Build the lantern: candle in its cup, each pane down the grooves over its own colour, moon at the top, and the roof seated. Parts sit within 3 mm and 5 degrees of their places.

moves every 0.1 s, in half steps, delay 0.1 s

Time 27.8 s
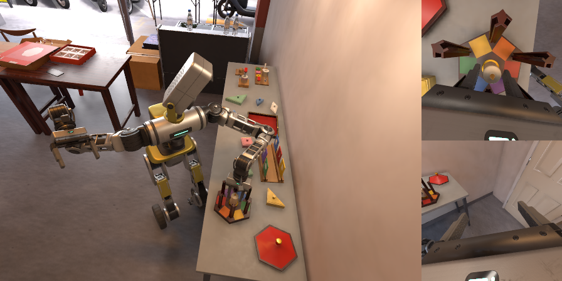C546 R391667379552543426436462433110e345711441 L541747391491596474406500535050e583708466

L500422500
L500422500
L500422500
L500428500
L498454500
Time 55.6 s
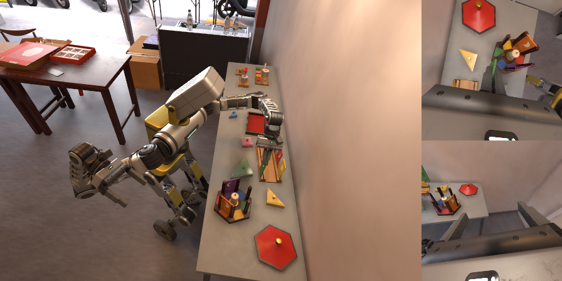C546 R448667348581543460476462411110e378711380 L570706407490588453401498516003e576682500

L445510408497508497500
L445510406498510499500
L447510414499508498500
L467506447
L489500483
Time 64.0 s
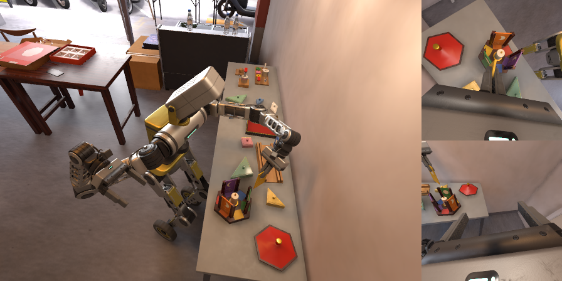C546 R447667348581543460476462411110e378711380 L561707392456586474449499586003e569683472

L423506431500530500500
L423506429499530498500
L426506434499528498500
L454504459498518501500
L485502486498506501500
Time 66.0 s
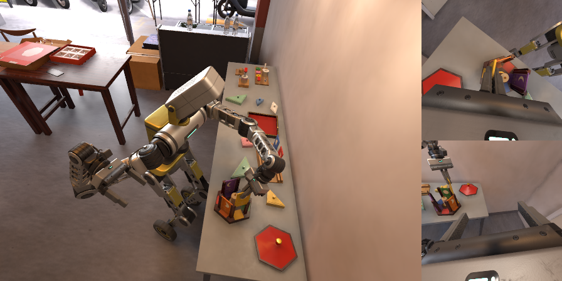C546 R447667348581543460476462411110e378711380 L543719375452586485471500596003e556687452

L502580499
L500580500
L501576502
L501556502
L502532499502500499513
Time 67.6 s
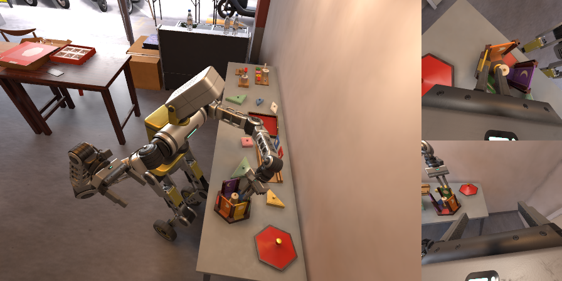C546 R448667348581543460476462411110e378711381 L551727388455587479457500591016e569693470

L557500592500470500500
L559502593500470500500
L559506593502470499500
L559506591502470499504
L559504591502470499500
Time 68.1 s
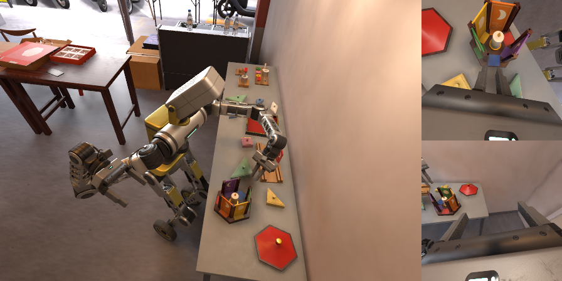C546 R448667348581543460476462411110e378711380 L567727412464587467434501575023e577695500

L559504591500472500500
L559504591500472500500
L559506591501470498504
L559504593501470498500
L559504593502470499500
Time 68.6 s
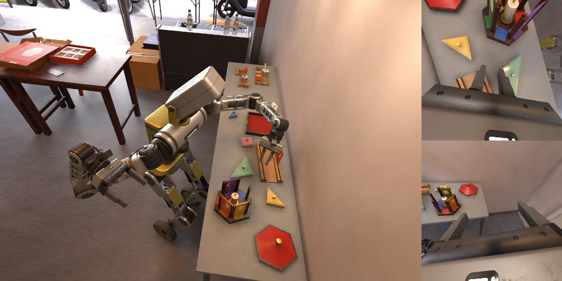C546 R447667348581543460476462411110e378711380 L582729437475588459416502554027e574697526

L559506593502470499500e470492580
L559506593502470499503
L559504593499470498500
L559504593499470498500
L559506593501470498500
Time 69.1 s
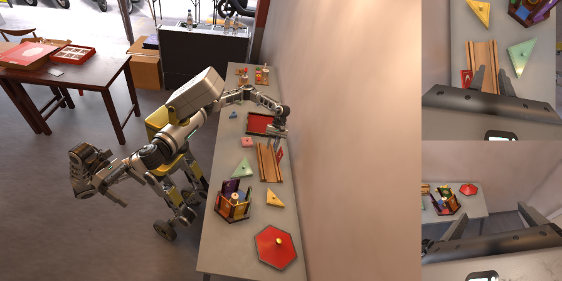C546 R448667348581543460476462411110e378711380 L598730462489588453404502528030e565696546

L561504592502470499504
L561504592500470500500
L555504588499472498500
L534504557501482498500
L512500519502494499500
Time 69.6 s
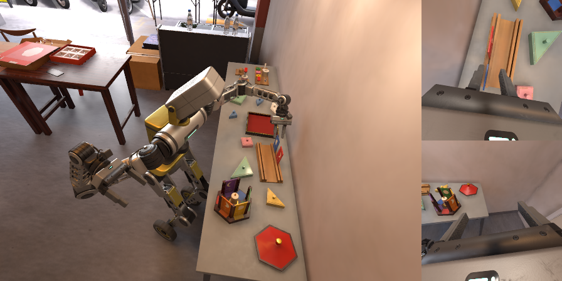C546 R448667348581543460476462411110e378711380 L612731484501588452400503504034e557695556

L502500499
hold
hold
hold
L503510495500500506500
L505524494499502511500
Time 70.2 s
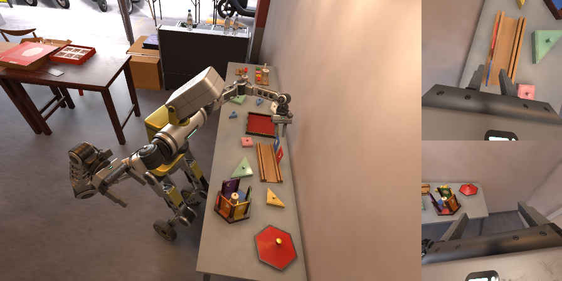C546 R447667348581543460476462411110e378711380 L613731484500588453400502504034e558695555

L505542496500502508500
L502552499501500504483
L500548500
L500536500
L500520500
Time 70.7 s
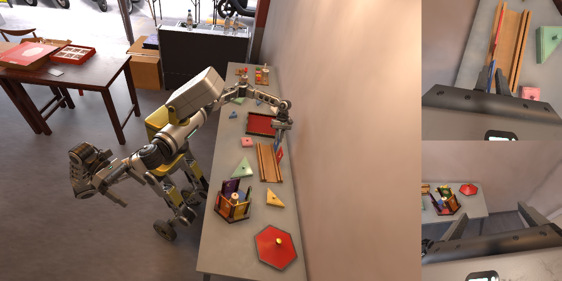C546 R448667348581543460476462411110e378711380 L613743483496588453400497505017e559698553

hold
hold
L500500500500500500483
hold
hold
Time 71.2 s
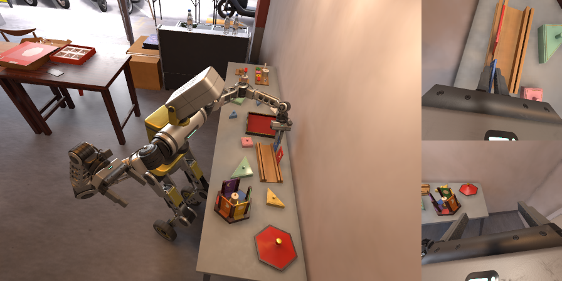C546 R448667348581543460476462411110e378711380 L613744483496588453400498505003e559698553

hold
L500494500
L500464500
L502430499
L502406499500492500500e504478499
L501398498500484500500e505476496
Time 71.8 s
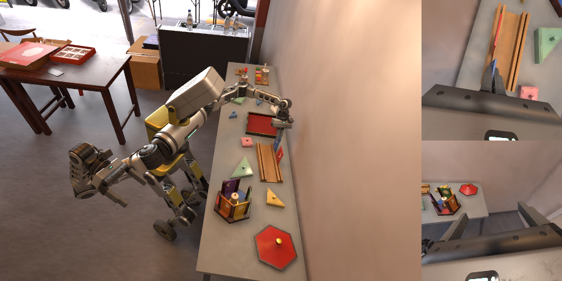C546 R448667348581543460476462411110e378711380 L614734483496588453400498504003e559695553

L495394491500480500500e504476493
L488398481500478500500e507478489
L476412461501474498500
L463432444502472499500
L449458428500474500500
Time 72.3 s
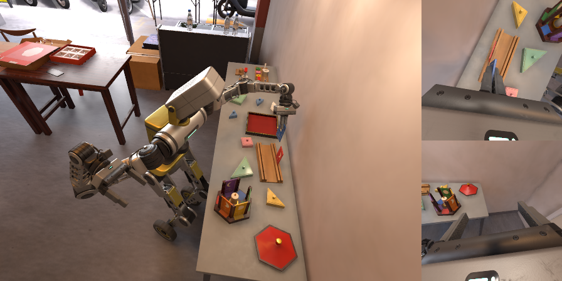C546 R448667348581543460476462411110e378711380 L610708477507588454401499483003e562690550

L442480419498478501500
L439496416500480500500
L439502416500480500500
L439506414500480500500
L439506414500480500500e529482443
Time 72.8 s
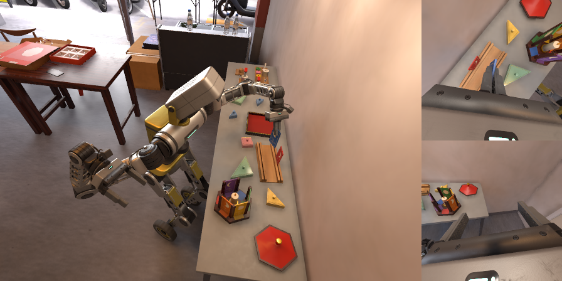C546 R448667348581543460476462411110e378711380 L594704456517588456407499463003e568687541

L439506414500480500500e529480437
L437506416500480500500e527476429
L437506416500480500500
L439506416500480500500
L439506416500480500500
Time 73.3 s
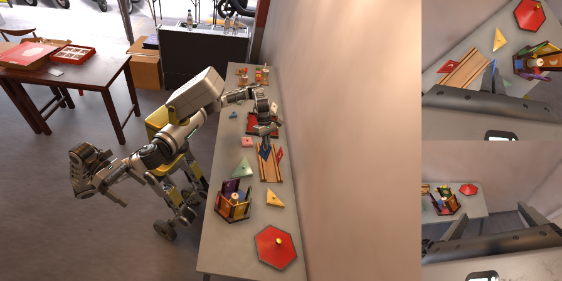C546 R448667348581543460476462411110e378711380 L578706433525588460415500447003e575681519

L439504416498480501500
L437504416498480499500
L437506416499480498500
L437506416500480500500
L441506422500480500500
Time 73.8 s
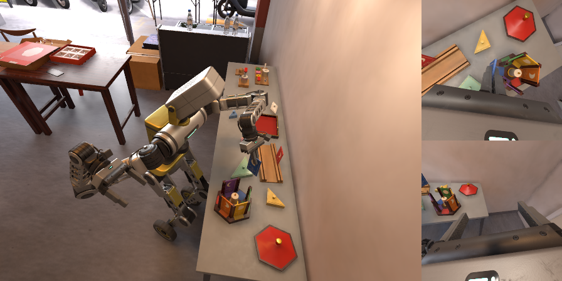C546 R448667348581543460476462411110e378711380 L561708410532588465426500433003e573675490

L464502450
L487500483
hold
hold
L501508502
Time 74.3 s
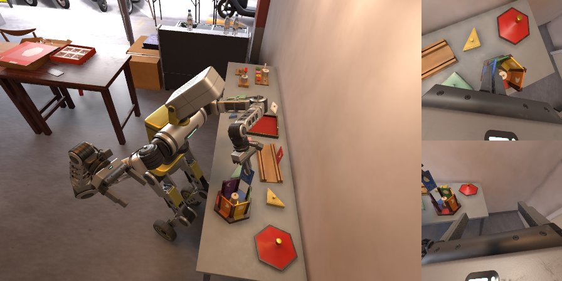C546 R448667348581543460476462411110e378711380 L555708402535588467431500428003e571673482

L501514502
L502518501
L500518500
L500514500
hold
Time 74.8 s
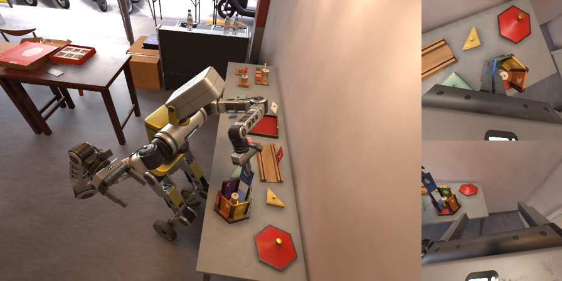C546 R448667348581543460476462411110e378711380 L555712402534588467431500428003e571675482

hold
hold
L500532500
L500566500e507526502
L500582500
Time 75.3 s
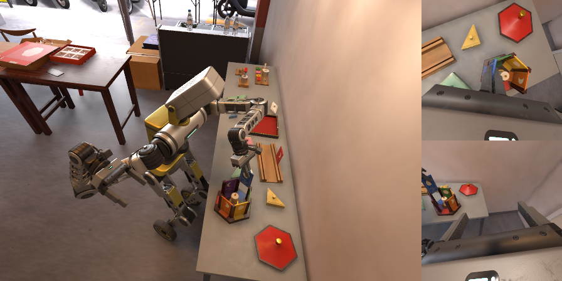C546 R447667348581543460476462411110e378711380 L555719402535588467431500428003e572678482

L500578500501498502500
L500578500
L500576500
L500556500
L500532500500500500513
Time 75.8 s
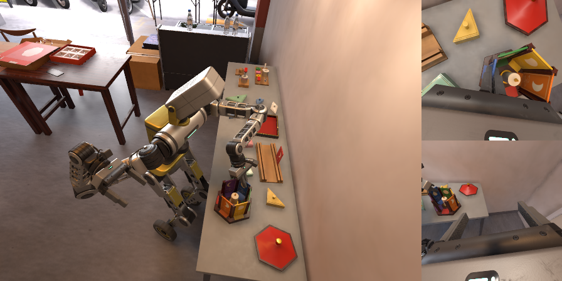C546 R448667348581543460476462411110e378711380 L555739402534588468431500427003e574688481

L500514500
hold
hold
hold
hold
L500456500
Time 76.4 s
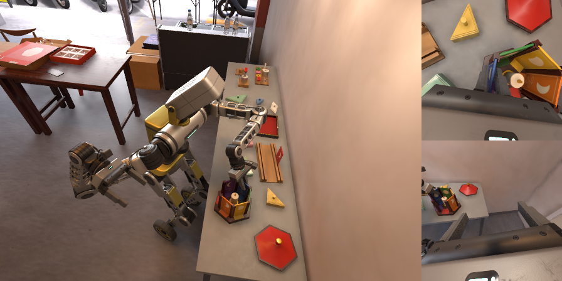C546 R448667348581543460476462411110e378711380 L555740402534588468432500427016e574689481

L506420505500502500500
L531428533500514500500
L560464561500526500503
L577488575500532500500e519506628
L577498577499534498503
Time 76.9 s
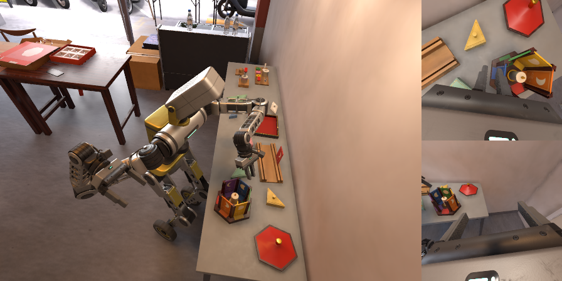C546 R448667348581543460476462411110e378711380 L566727413529588462421500439019e577685500

L575504578501534498500
L575508578501532498503
L575508578501532498500
L575508578499534498503
L577506577499534498500
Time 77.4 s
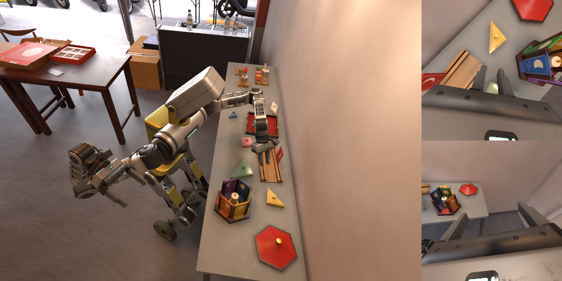C546 R447667348581543460476462411110e378711381 L586729433518588455406502465028e573690529

L575508578501534498503
L575508578501534498500
L575508578501534498503
L575508578501534498500
L570506573501532498500
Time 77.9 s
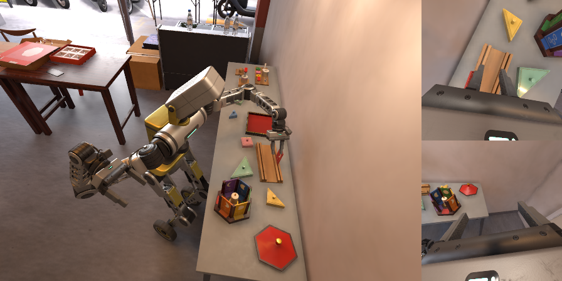C546 R447667348581543460476462411110e378711380 L606731454505588452400503495034e567694542

L543504548501520498500e498498507
Le501496502
hold
L499500498500500500500
hold
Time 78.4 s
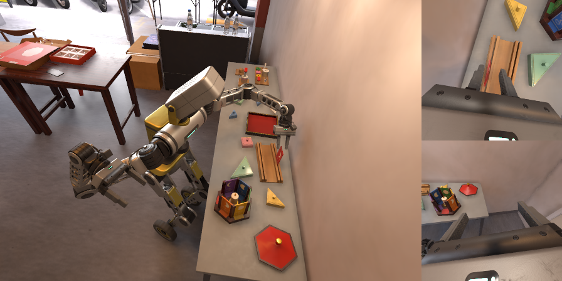C546 R447667348581543460476462411110e378711381 L612731460501588452400504504034e567694543

hold
L509502495502500512500
L517502493501502525500
L515500495501502518500
L506500498500500506500
